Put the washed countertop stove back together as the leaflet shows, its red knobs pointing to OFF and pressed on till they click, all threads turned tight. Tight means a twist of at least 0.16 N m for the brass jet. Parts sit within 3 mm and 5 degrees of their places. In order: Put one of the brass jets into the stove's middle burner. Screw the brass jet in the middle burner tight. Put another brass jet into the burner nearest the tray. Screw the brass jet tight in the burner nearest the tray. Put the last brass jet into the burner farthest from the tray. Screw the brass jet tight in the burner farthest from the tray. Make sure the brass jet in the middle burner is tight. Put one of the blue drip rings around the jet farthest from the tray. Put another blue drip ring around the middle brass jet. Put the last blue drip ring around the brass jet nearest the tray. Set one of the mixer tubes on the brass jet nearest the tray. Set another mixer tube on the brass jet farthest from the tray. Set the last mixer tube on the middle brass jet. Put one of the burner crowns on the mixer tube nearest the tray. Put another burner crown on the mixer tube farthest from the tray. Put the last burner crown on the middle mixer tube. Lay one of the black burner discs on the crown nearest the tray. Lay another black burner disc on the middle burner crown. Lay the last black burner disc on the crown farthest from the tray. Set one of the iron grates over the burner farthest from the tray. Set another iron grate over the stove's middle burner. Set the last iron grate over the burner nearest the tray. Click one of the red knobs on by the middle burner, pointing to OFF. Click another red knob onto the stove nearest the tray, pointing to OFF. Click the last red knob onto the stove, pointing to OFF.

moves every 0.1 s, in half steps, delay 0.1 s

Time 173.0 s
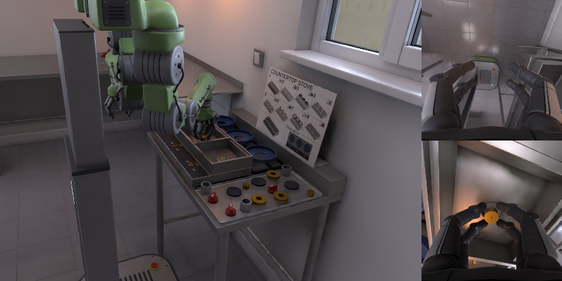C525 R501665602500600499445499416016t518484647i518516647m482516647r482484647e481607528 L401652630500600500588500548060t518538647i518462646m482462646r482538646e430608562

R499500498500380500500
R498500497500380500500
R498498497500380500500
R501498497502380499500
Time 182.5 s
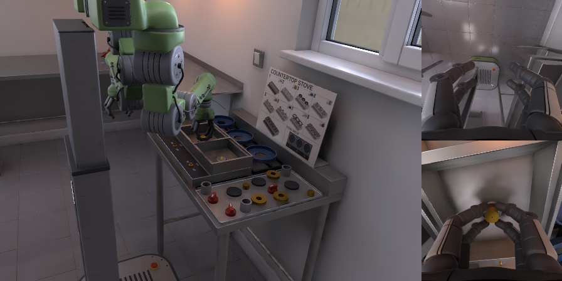C525 R501665602500600500595500531007t519489647i518512647m482511647r482490647e480601528 L401652630500600500588500548060t518538647i518462646m482462646r482538646e430608562

Rt500506500i500495500m500494500r500506500
Rt500505499i500495500m500495499
Rt500501499i500495500m500499499r500503499
Rt499505498i500495498m500493497r500507497
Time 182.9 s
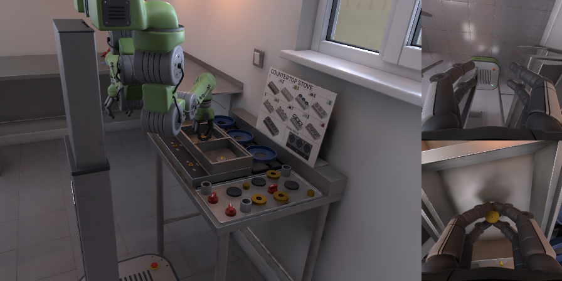C525 R501665602500600500595500531000t519494647i518508647m482508647r482494647e480601528 L401652630500600500588500548060t518538647i518462646m482462646r482538646e430608562

Rt499508496i500490495m500488494r500512494
Rt500511495i500486493m500484493r500516492
R499498498502504499500
R499498498502528499500i500487494
R499498498500558500500
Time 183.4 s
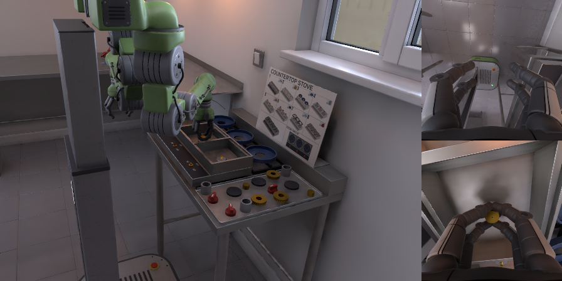C525 R501665602501600500597499524000t519496646i518507646m482506647r482495647e480601527 L401652630500600500588500548060t518538647i518462646m482462646r482538646e430608562

R499498498500588500500r500514493
R499498498500608500500
R499498498500618500500
R499498498500622500500
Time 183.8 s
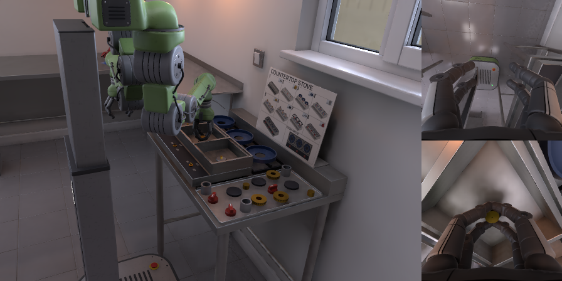C525 R501665602500600499589499454000t519496646i518507646m482507647r482495647e480604528 L401652630500600500588500548060t518538647i518462646m482462646r482538646e430608562

R501498497500620500500
R501498497502620499500
R501498497502620499500
R499500498500622500500
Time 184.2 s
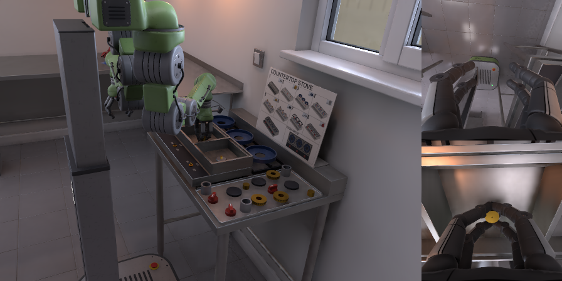C525 R501665602500600500523500403000t519495646i518507646m482507647r482495647e480608528 L401652630500600500588500548060t518538647i518462646m482462646r482538646e430608562

R499498498500622500500
R499498498500620500500t499507497
R499498498500620500500
R499498498500620500500
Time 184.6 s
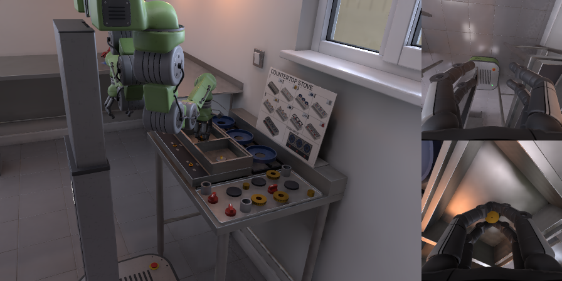C525 R501665602500600500432499426000t519498646i518505646m482507647r482495646e481611529 L401652630500600500588500548060t518538647i518462646m482462646r482538646e430608562

R499498498500620500500
R501498497500620500500m500485493
R501498497500620500500
R499498498500622500500
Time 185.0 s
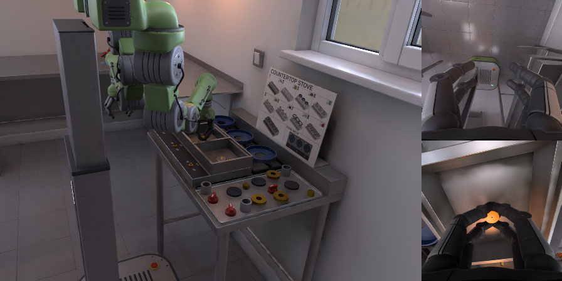C525 R501665602499600500400499492000t519498646i518504645m482504646r482498646e481614529 L401652630500600500588500548060t518538647i518462646m482462646r482538646e430608562

R499498498500622500500
R499498498500620500500
R501498497500620500500
R499498496500620500500
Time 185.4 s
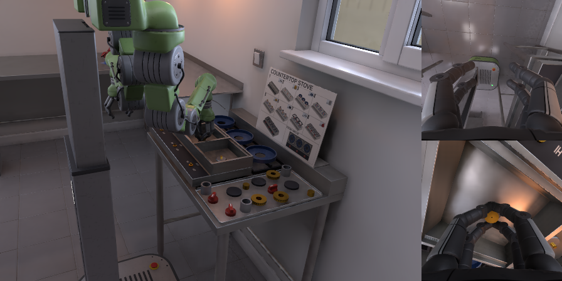C525 R501665602499600500437500578000t519497646i518503645m482504646r482497646e481616529 L401652630500600500588500548060t518538647i518462646m482462646r482538646e430608562

R498498497500620500500
R499498498500622500500
R499498498500622500500m500488494
R498498497502618499500
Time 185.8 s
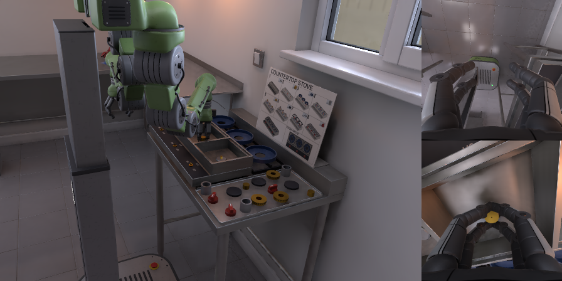C525 R501665602500600500508500600000t519497646i518503645m482504646r482498646e481619529 L401652630500600500588500548060t518538647i518462646m482462646r482538646e430608562

R498498497502602499500
R498498497500578500500i500492496r500511495
R499498498500546500500t500501498i500499498m500495497r500503498
Rt500488501i500511501m500509500r500488501
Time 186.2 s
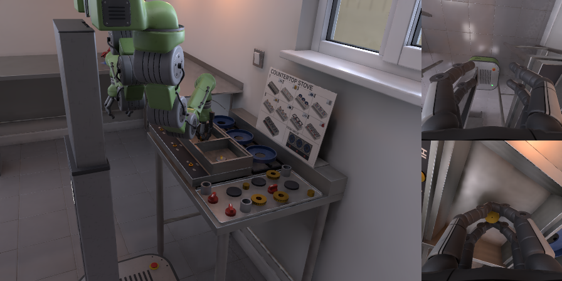C525 R501665602500600500562499579000t519497645i518503644m482504646r482498645e481620529 L401652630500600500588500548060t518538647i518462646m482462646r482538646e430608562

Rt499480501i500520502m500519501r500479501
Rt499478501i500522502m500521501r500477501
Ri500518502m500517501r500479501
Rt500495500i500507500m500507500r500492500
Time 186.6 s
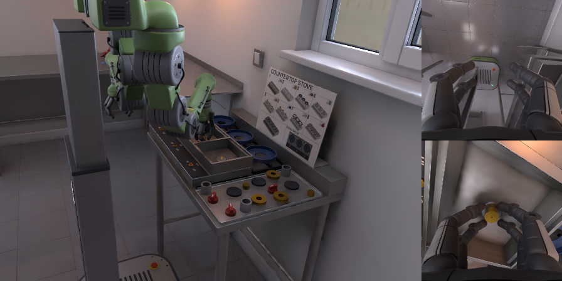C525 R501665602500600501562499579034t518475646i518525647m482525647r482474646e481620529 L401652630500600500588500548060t518538647i518462646m482462646r482538646e430608562

Rm500502500r500498500
R501498497500496500500t500501500i500499500m500499500r500502500
R499498496500474500500
R498500497500446500500
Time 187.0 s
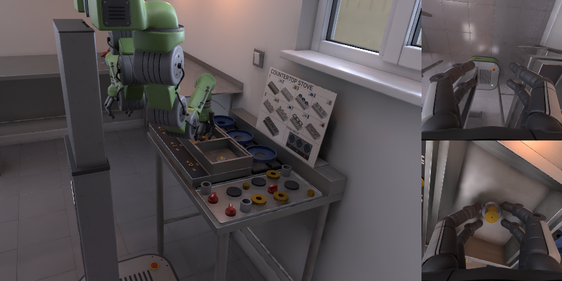C525 R501665602500600500556499583034t518475646i518525646m482525647r482475646e481620529 L401652630500600500588500548060t518538647i518462646m482462646r482538646e430608562

R499500498500416500500
R499498498500396500500
R501498497500388500500
R498498497500388500500
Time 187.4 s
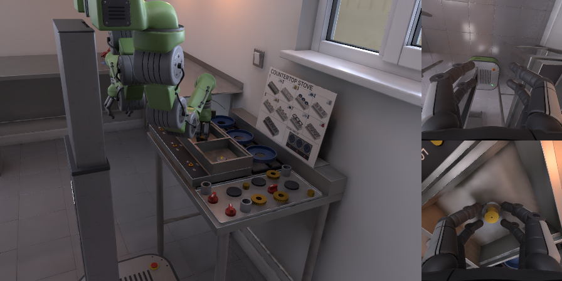C525 R501665602500600500491500600033t518475646i518525647m482525647r482475646e481619529 L401652630500600500588500548060t518538647i518462646m482462646r482538646e430608562

R499498498500388500500
R499500498500386500500
R501498497500386500500
R501498497500386500500
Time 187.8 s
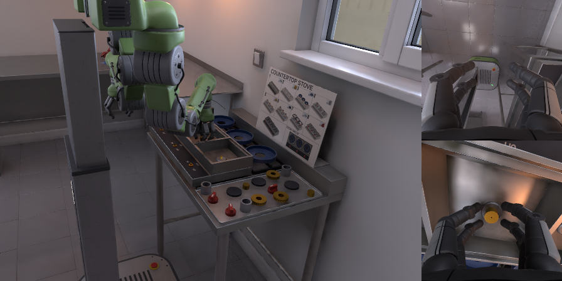C525 R501665602499600500416499553033t518475646i518525647m482525647r482475646e481617529 L401652630500600500588500548060t518538647i518462646m482462646r482538646e430608562

R501498497500386500500
R498500497500388500500
R499498498500388500500
R499498498500386500500
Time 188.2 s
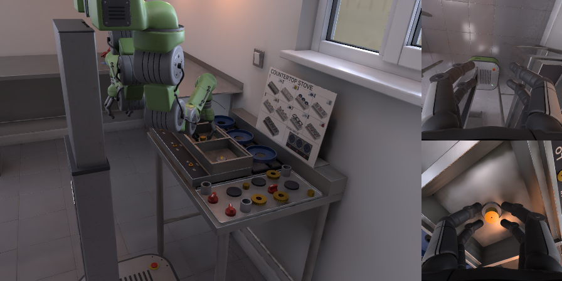C525 R501665602499600500401499486033t518475646i518525647m482525647r482475646e481615529 L401652630500600500588500548060t518538647i518462646m482462646r482538646e430608562

R499498498500386500500
R498500497500386500500
R499498498502386499500
R498498497500386500500
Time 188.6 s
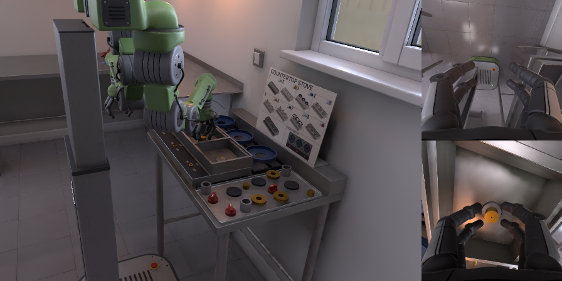C525 R501665602500600499452499413033t518475646i518525647m482525647r482475646e481612529 L401652630500600500588500548060t518538647i518462646m482462646r482538646e430608562

R497498492500388500500
R496498486500388500500
R494500484500386500500
R493500486500386500500
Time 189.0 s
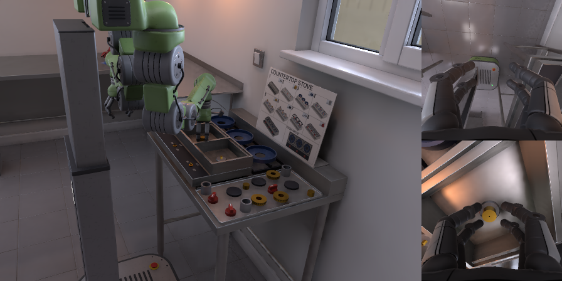C525 R500665601500600499520499402033t518475646i518525647m482524647r482475646e480610527 L401652630500600500588500548060t518538647i518462646m482462646r482538646e430608562

R492500484500388500500
R493498486501390502500
R495498489501404502500
R498498494500426500500
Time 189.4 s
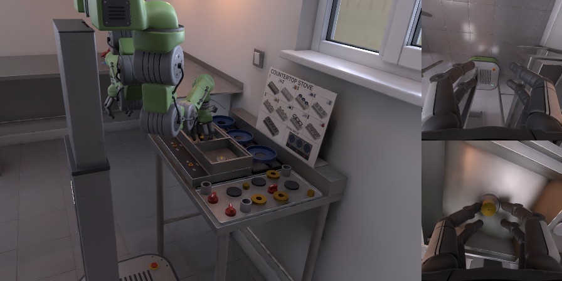C525 R499665598500600500582500443034t518475646i518525647m482524647r482475646e479609524 L401652630500600500588500548060t518538647i518462646m482462646r482538646e430608562

R501500497500458500500
R499500498500484500500
R499498498
hold
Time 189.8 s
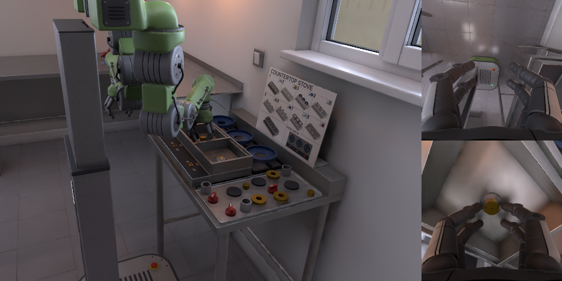C525 R499665598500600500592499460033t518475646i518525647m482524647r482475646e479608524 L401652630500600500588500548060t518538647i518462646m482462646r482538646e430608562

Rt500502500i500497500m500497500r500502500
R501498497t500505500i500495500m500495500r500505500
R501498497i500495500
Rt500505500i500495500m500495500r500505500
Rt500505500i500495500m500495500r500505500
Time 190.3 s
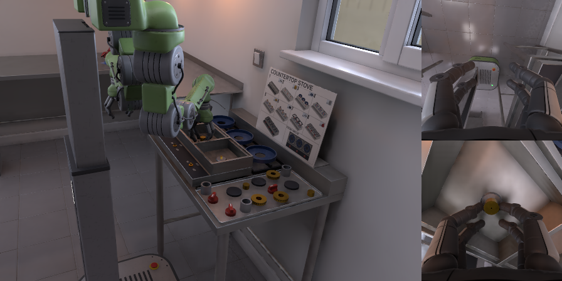C525 R499665598500600500592500460024t518480647i518520647m482520647r482480646e479608524 L401652630500600500588500548060t518538647i518462646m482462646r482538646e430608562

Rt501500500i500495500m500495500
Rt500499500i500500499m500495500r500505500
Ri500500499m500495500r500505500
Rm500495500
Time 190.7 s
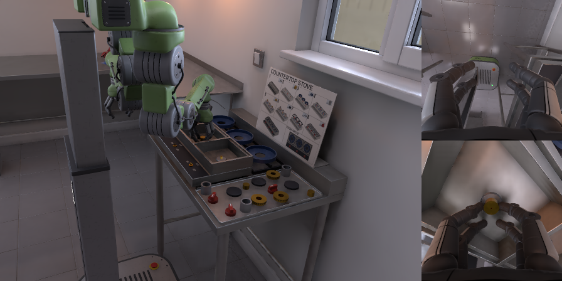C525 R499665598500600500592499460024t518479647i518520647m482514647r482485646e479608524 L401652630500600500588500548060t518538647i518462646m482462646r482538646e430608562

Rm500495500r500505500
Rm500495500r500505500
Rm500495500r500505500
Rm500495500r500505500
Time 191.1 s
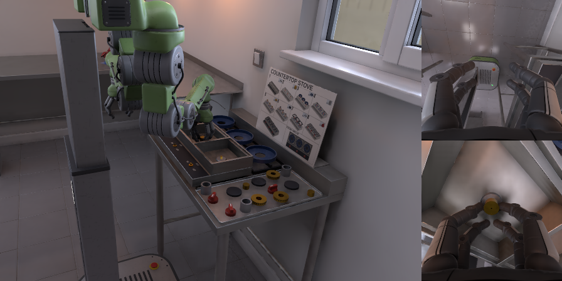C525 R499665598500600500592499460025t518479647i518520646m482509647r482490647e479608524 L401652630500600500588500548060t518538647i518462646m482462646r482538646e430608562

Rm500495500r500505500
Rt500506498i500493498m500493497r500507497
Rt500518493i500476490m500477486r500523487
Rt500528486i500462479m500464473r500536474
Rt500531483i500458474m500461469r500539470
Rt500530484m500462470r500538471
Ri500459475m500462471
hold
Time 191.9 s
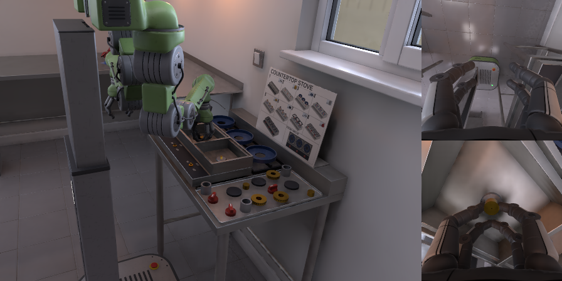C525 R499665598500600500592500460019t518483646i518517646m482504645r482495645e479608524 L401652630500600500588500548060t518538647i518462646m482462646r482538646e430608562

hold
R499498498500504500500
R497498499500520500500
R493498500502540499500
R492498503502558499500
R491498504500570500500
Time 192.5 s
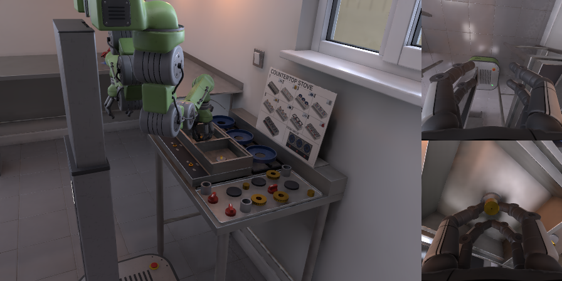C525 R498665599501600500582499443018t518483646i518518646m482504645r482495645e479609524 L401652630500600500588500548060t518538647i518462646m482462646r482538646e430608562

R492498506500576500500
R493498507500578500500
R494498509500576500500
R496498508500576500500
